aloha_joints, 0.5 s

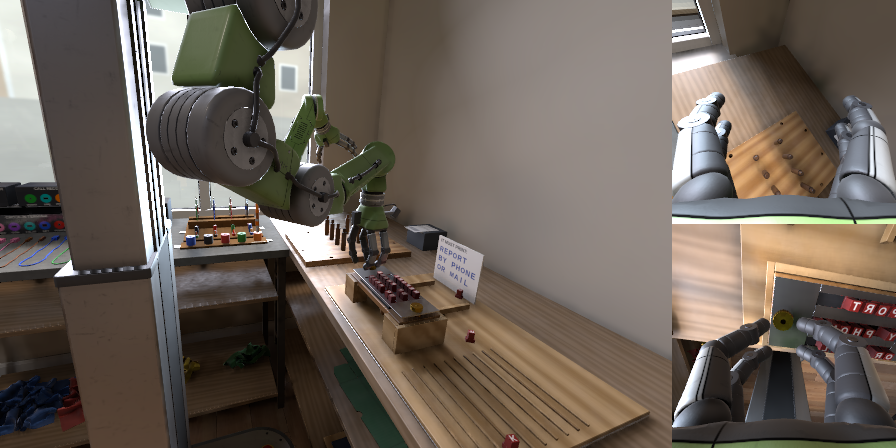R joints -38 -22 72 54 134 129 -108, 390 49 117, 0 0 -100, 17 -99 0, 29, tips 19 -23 146, 18 22 146, -18 23 147, -18 -23 147. L joints 42 4 33 104 145 109 -106, 499 572 352, 59 52 -62, 78 -57 26, 126, tips 18 74 147, 18 -74 147, -18 -74 147, -18 74 147. Torso joints 765. Base. Camera 26 -619 425, 36 89 -27, 93 -36 5
[0.733, 0.078, 0.573, 1.818, 2.538, 1.898, -1.851, 1.00, 0.018, 0.074, 0.147, 0.018, -0.074, 0.147, -0.018, -0.074, 0.147, -0.018, 0.074, 0.147, -0.670, -0.389, 1.253, 0.939, 2.333, 2.254, -1.882, 0.23, 0.019, -0.023, 0.146, 0.018, 0.022, 0.146, -0.018, 0.023, 0.147, -0.018, -0.023, 0.147, 0.765, 0.000, 0.000, 0.000]

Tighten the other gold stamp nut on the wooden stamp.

[0.733, 0.078, 0.573, 1.818, 2.538, 1.898, -1.851, 1.00, 0.018, 0.074, 0.147, 0.018, -0.074, 0.147, -0.018, -0.074, 0.147, -0.018, 0.074, 0.147, -0.670, -0.375, 1.211, 0.941, 2.359, 2.213, -1.856, 0.23, 0.019, -0.023, 0.147, 0.018, 0.022, 0.147, -0.018, 0.023, 0.146, -0.018, -0.023, 0.147, 0.765, 0.000, 0.000, 0.000]
